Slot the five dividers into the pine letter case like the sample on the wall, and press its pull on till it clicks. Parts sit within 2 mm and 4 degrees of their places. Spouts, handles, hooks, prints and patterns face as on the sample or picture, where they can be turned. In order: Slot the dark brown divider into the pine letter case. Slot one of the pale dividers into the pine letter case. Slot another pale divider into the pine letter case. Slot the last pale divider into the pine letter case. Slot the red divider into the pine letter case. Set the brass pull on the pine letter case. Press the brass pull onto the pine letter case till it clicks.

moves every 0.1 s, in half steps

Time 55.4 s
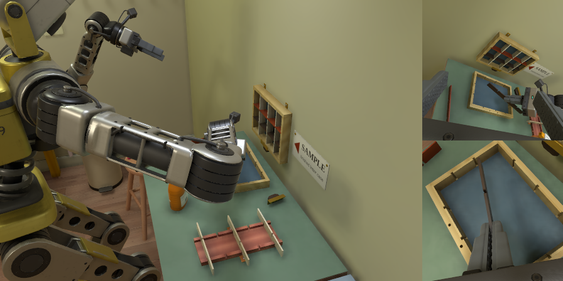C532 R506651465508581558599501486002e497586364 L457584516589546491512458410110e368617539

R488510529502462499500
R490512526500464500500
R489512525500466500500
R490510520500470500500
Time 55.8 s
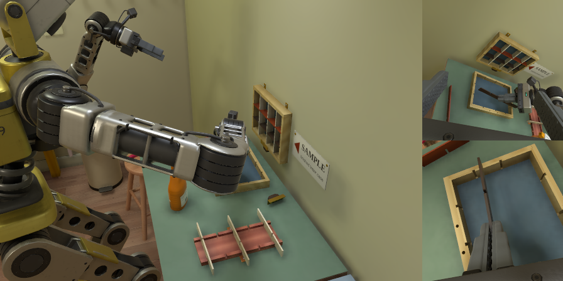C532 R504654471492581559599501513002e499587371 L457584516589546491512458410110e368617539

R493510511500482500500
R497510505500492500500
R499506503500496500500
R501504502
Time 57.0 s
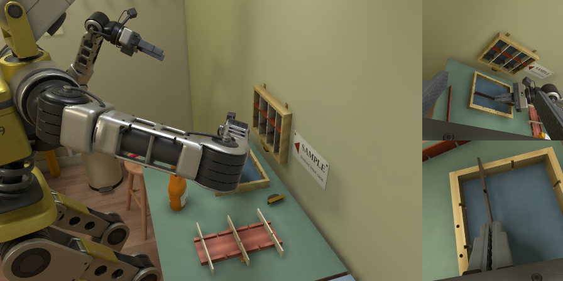C532 R503656472487581557598500522002e499589373 L457584516589546491512458410110e368617539

R500510500
R500512500
R500512500
R500512500
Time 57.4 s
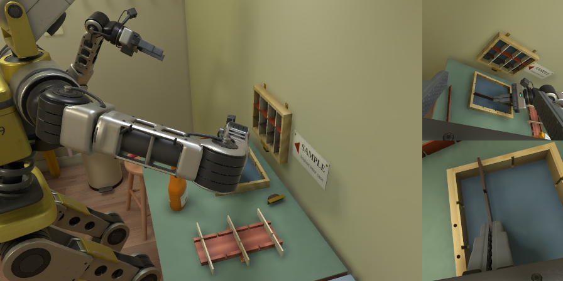C532 R503659472487581557598500522002e499590374 L457584516589546491512458410110e368617539

R500512500
R500512500
R500512500
R500512500
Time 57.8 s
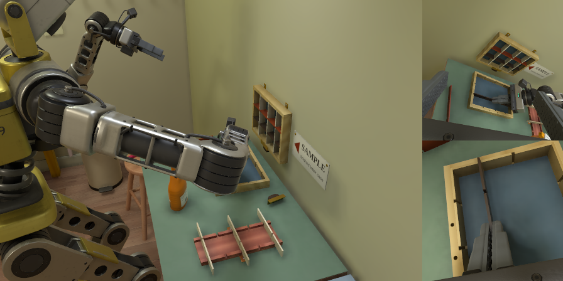C532 R503661473487581557598500522002e499591374 L457584516589546491512458410110e368617539

R500514500e502498506
R500514500
R500512500
R499510498
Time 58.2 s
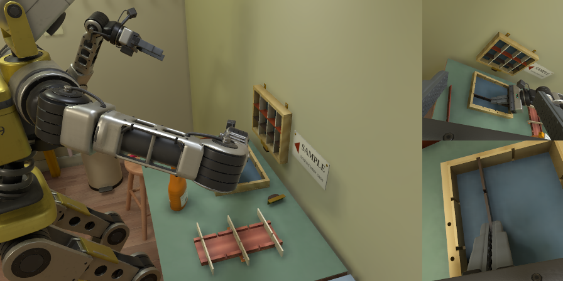C532 R503663473487581557598500522002e499591375 L457584516589545491512458410110e368617539

R499512498
R499512498500500500500
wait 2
R499510498500500500523
R499508498
R500502500
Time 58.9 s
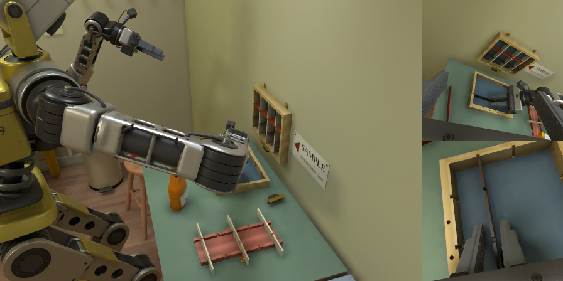C532 R503664472487581557598500522025e499591375 L457584516589546491512458410110e368617539

R499486503
R501464502
R501448496
R496442482498500501500
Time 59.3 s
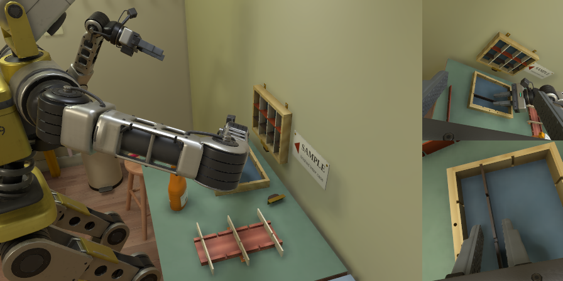C532 R503657472487581557598500522025e499588373 L457584517589546491512458410110e368617539

R493448465496500499500
R488466439494498500500
R484486417493498498500
R480496406491498499500
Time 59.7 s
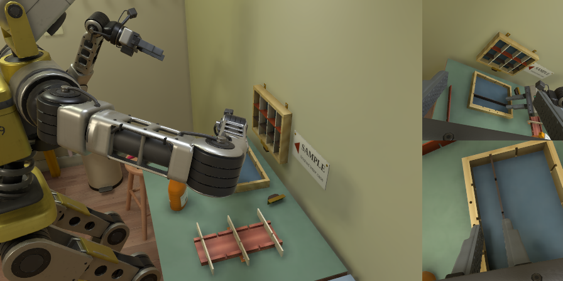C532 R501649459488583554597500523025e496583361 L457584516589546491512458410110e368617539

R479500402489498499500
R481502401489496497500
R480504399491496497500
R480502399491498499500
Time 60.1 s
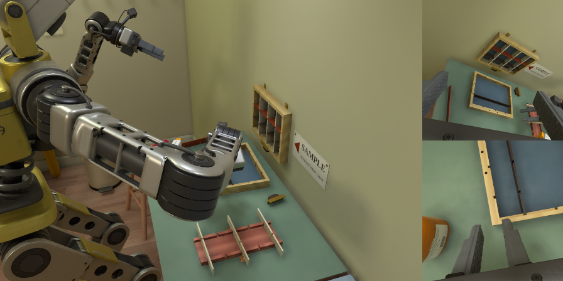C532 R497649437489587547597499525025e487578345 L457584516589546491512458410110e368617539

R480502399489498499500
R481504401489498499500
R481508401489498497500
R480510399489498497500
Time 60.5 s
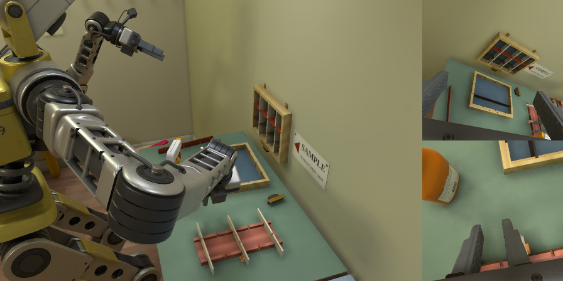C532 R493650415490591540597499526025e474573331 L457584516589546491512458410110e368617539

R481510401491498499500
R481508409491498499500e433482463
R485508423491498499500
R492506448
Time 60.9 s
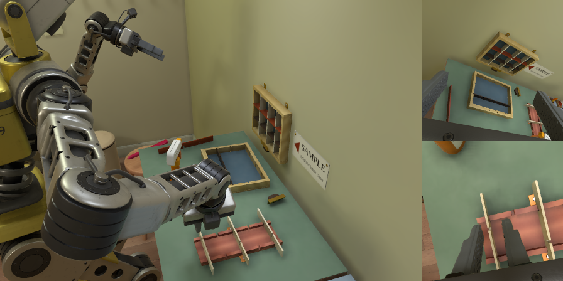C532 R489652395491593534596499527025e459568322 L457584516589546491512458410110e368617539

R495504472497498499500
hold
R499500498498500501500
hold
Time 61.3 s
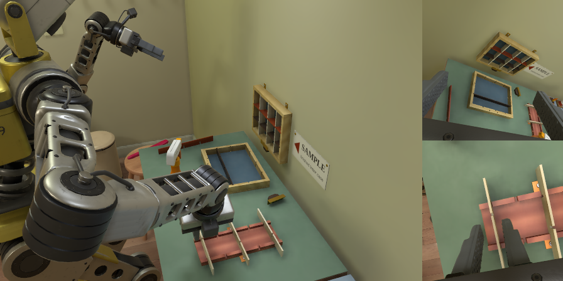C532 R489652392491594533596499528025e457567321 L457584516589546491512458410110e368617539

hold
R500504500
R500510500
R500522500
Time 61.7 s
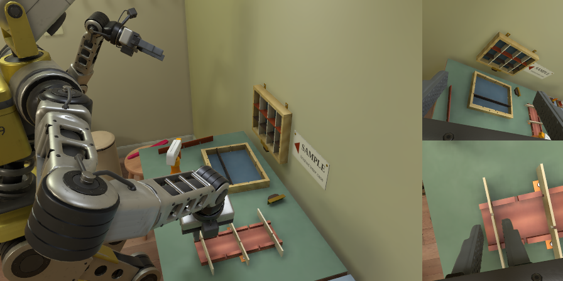C532 R489653392491594533596500528025e457567321 L457584516589546491512458410110e368617539

R502534499501500502500
R502538499
R500536500
R500526500
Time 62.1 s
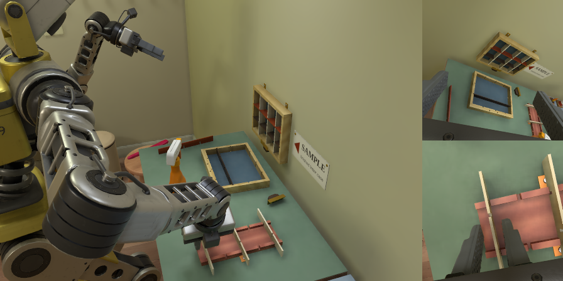C532 R489661392490594533596500528025e462569323 L457584516589546491512458410110e368617539

R500514500
hold
hold
R500500500500500500475
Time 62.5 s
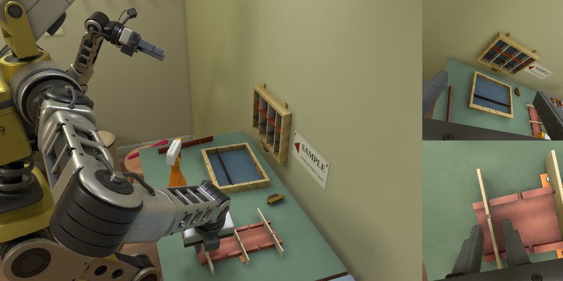C532 R489663392490594533596500528025e463569324 L457584516589546491512458410110e368617539

hold
hold
hold
hold
hold
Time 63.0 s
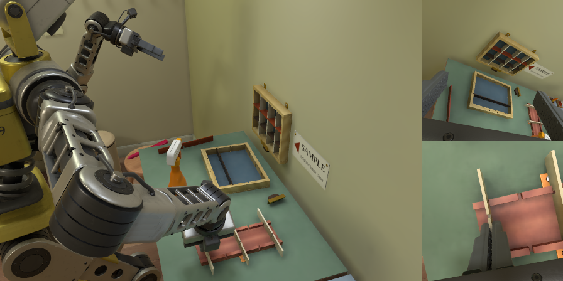C532 R489663392490594533596500528002e463569324 L457584516589546491512458410110e368617539

R500492500
R500482500
R501464502500502500500
R501450504500504500500
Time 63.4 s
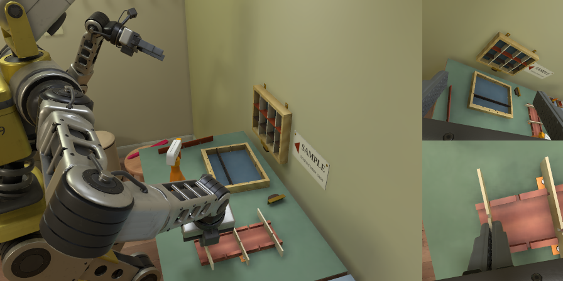C532 R489657392490594533596500527002e461568323 L457584516589546491512458410110e368617539

R507454515500510500500
R511468528500518500500
R517486541500528500500
R520496550500534500500
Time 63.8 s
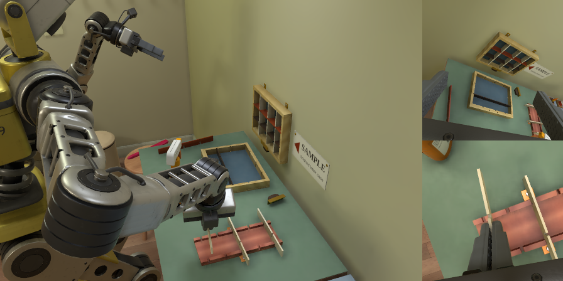C532 R492651399496594534599500511002e461568323 L457584516589546491512458410110e368617539

R522500554500536500500
R523500551500538500500
R523500551500538500500
R522500554500538500500
